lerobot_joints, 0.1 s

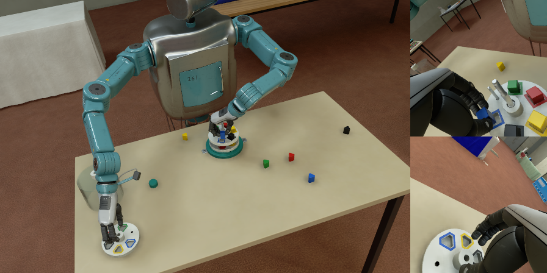R joints 103 48 -115 50 80 -43 44, 675 -517 61, 0 0 -100, 86 -51 0, 42, tips 15 18 124, 24 76 125, 7 75 126. L joints 89 9 -77 74 110 -81 -53, 454 -44 112, -12 6 -99, 46 89 0, 13, tips 15 -33 124, 23 -61 125, 6 -61 125. Torso joints 234. Base. Camera 1399 -414 941, -74 23 -64, 38 92 -10
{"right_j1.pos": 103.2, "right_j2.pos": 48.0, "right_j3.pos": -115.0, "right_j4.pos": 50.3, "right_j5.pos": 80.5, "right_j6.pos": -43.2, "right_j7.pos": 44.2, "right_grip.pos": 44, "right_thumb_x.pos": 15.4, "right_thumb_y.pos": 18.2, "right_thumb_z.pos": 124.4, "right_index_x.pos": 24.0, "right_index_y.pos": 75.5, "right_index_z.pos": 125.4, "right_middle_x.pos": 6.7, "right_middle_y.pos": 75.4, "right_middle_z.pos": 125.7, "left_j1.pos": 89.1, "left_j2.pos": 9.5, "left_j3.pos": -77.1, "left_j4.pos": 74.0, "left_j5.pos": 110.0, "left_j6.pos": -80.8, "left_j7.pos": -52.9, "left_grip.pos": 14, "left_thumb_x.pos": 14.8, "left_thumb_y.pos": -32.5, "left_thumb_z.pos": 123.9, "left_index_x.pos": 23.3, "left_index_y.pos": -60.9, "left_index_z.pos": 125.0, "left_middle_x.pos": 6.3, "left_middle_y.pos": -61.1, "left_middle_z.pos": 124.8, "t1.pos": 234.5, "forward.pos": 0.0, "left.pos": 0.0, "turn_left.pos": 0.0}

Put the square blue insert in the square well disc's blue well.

{"right_j1.pos": 103.2, "right_j2.pos": 48.1, "right_j3.pos": -115.0, "right_j4.pos": 50.5, "right_j5.pos": 80.4, "right_j6.pos": -43.3, "right_j7.pos": 44.3, "right_grip.pos": 45, "right_thumb_x.pos": 15.6, "right_thumb_y.pos": 18.2, "right_thumb_z.pos": 124.4, "right_index_x.pos": 24.0, "right_index_y.pos": 75.0, "right_index_z.pos": 125.4, "right_middle_x.pos": 6.7, "right_middle_y.pos": 75.0, "right_middle_z.pos": 125.7, "left_j1.pos": 88.7, "left_j2.pos": 6.6, "left_j3.pos": -77.5, "left_j4.pos": 71.3, "left_j5.pos": 110.4, "left_j6.pos": -84.4, "left_j7.pos": -58.7, "left_grip.pos": 0, "left_thumb_x.pos": 15.9, "left_thumb_y.pos": -43.7, "left_thumb_z.pos": 120.7, "left_index_x.pos": 22.4, "left_index_y.pos": -54.9, "left_index_z.pos": 123.1, "left_middle_x.pos": 6.0, "left_middle_y.pos": -56.0, "left_middle_z.pos": 122.8, "t1.pos": 234.4, "forward.pos": 0.0, "left.pos": 0.1, "turn_left.pos": 0.0}
